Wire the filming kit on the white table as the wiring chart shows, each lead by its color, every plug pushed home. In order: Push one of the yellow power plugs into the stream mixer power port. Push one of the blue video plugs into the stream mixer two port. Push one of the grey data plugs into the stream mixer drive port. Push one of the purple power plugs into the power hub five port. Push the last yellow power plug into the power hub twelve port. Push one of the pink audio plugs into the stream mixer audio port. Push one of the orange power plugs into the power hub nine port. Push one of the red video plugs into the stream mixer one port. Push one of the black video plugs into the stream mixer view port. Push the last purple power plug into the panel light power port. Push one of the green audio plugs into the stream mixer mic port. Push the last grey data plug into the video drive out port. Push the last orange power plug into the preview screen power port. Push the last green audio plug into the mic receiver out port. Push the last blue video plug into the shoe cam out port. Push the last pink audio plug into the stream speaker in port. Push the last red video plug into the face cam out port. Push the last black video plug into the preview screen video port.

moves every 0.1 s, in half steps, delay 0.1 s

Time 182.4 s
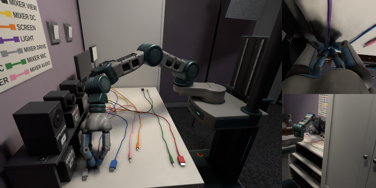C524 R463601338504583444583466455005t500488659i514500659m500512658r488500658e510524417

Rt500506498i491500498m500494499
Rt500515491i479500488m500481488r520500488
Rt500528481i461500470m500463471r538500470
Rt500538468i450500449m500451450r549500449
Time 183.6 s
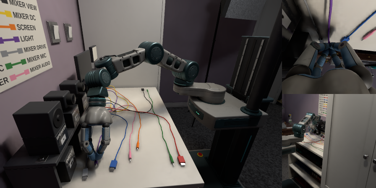C524 R464594338504583444583466455000t500489659i512500659m500508657r491500658e511522418

hold
hold
R517472515499510497500
R531450528499520497500
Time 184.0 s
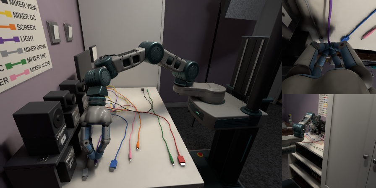C524 R464593338504583444582466454000t500489659i512500659m500508657r491500658e511522418

R531446543501528498500t500522486i469500479m500472480r530500479
R519462549504534497500t500526483i464500474m500468475r534500474
R510472549504538495500t500529479i460500468m500463469r539500468
R512470550503538495500t500532476i456500462m500460464r542500462
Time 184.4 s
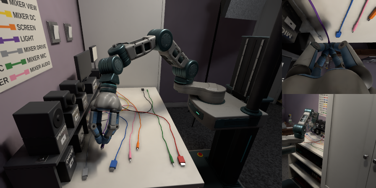C524 R469584347493583445569465437000t500489659i512500659m500508657r491500658e522509427

R512470550503538495500t500535473i453500457m500457459r545500457
R511470547503538495500t500538469i450500450m500454453r548500451
R511470547504538495500
R512472550504540497500
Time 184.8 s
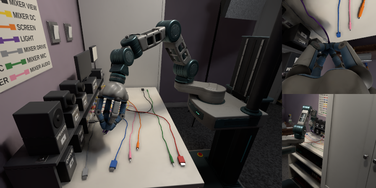C524 R471577358481584450547463420000t500490659i512500659m500507657r491500658e532499435

R511472556502540496500
R506474567502538496500
R500480584504536497500
R498484598503536499500
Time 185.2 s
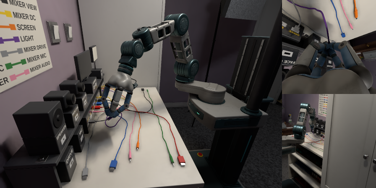C524 R473572371469585458522463410000t500490659i512500659m500507657r491500658e542492442

R497484609501536498500
R496486611501536498500
R495486608500534500500
R494486608502534501500
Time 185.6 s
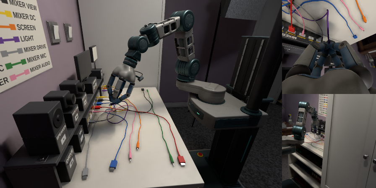C524 R472568395460586468497463407000t500490659i512500659m500507657r491500658e552488454

R495486610503536499500t500536472i451500454m500456457r546500455
R495486610501536498500t500536471i451500453m500456456r546500454
R493486609500534500500t500537469i450500450m500455453r548500451
R493486609500534500500t500536472i451500454m500456457r546500455
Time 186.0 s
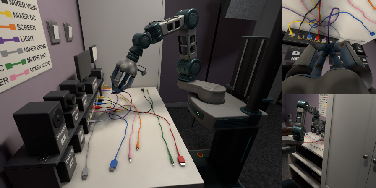C524 R470565418453586479473463411000t500490659i512500659m500507657r491500658e560485463

R495486608501536498500t500531477i457500463m500461466r541500464
R494488608503536499500t500527482i463500472m500468474r535500472
R485490608502528501500t500521487i470500480m500475482r528500480
R478494609500520500500i471500481m500476483r527500481e502506528
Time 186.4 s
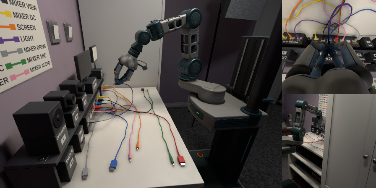C524 R469563442449586492452464420000t500490659i512500659m500507657r491500658e566484469

R471498608500512500500e491508529
R468500606500508500500e483508527
R462500604502506501500
R461500606502506501500
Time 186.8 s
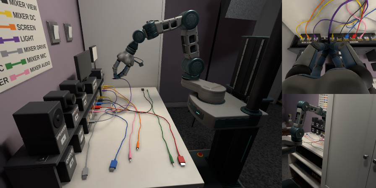C524 R462562465449586496445464425000t500489659i512500659m500508657r490500658e565485474

R463500606
R462502604500504500500
R457504601499506502500t500522486i469500479m500473481r530500479
R449508589499506502500t500521487i471500481m500475483r527500481
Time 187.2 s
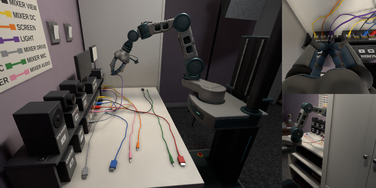C524 R454563487449586498442464427000t500489659i512500659m500508657r490500658e558488481

R441510554
R438512515t500524484i466500476m500470478r532500476
R459508498t500524485i467500477m500471479r532500477
R486502498t500522486i469500479m500473481r530500479
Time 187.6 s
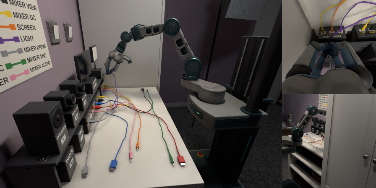C524 R442565496449586498441464428000t500489659i512500659m500508657r491500658e546494485

Rr529500479
Rt500521487i471500481m500475483r527500481
hold
R496500500
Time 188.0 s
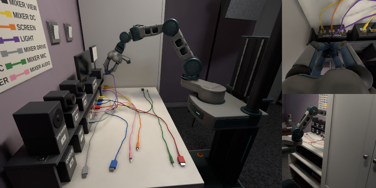C524 R441565496449586499441464428000t500489659i512500659m500508657r490500658e545494485

R489500499500498500500
R486500498500496500500
R486500498
R490498498
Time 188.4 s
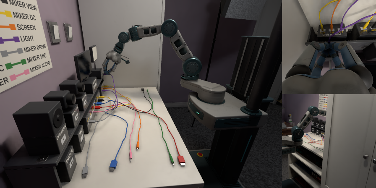C524 R439565496449586498442464427000t500489659i512500659m500508657r490500658e543495485

R490500498
R489500499
R486498498t500523486i469500479m500473481r530500479
Rt500526483i464500474m500468476r535500474
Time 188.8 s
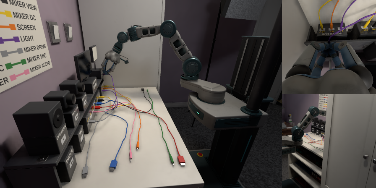C524 R438565496449586498442464427000t500489659i513500659m500508657r490500658e541496485

R488496497t500529480i460500468m500464470r539500468
Rt500532476i456500462m500460464r542500462
Rt500535473i453500456m500457459r546500457
Rt500538469i450500450m500454453r548500451
hold
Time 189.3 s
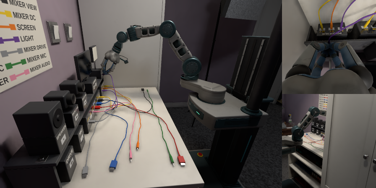C524 R437565496450586498441464427000t500489659i512500659m500507656r491500658e540497485

R488498497
R485496495m500455454
R483496494
R478496494
R477496493
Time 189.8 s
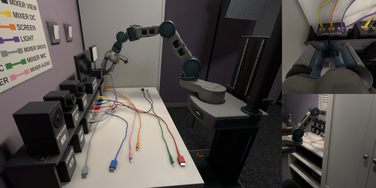C524 R437565496450587498441465427000t500489659i512500659m500507656r491500658e539497484

R477496493
R483496494
hold
R491496496
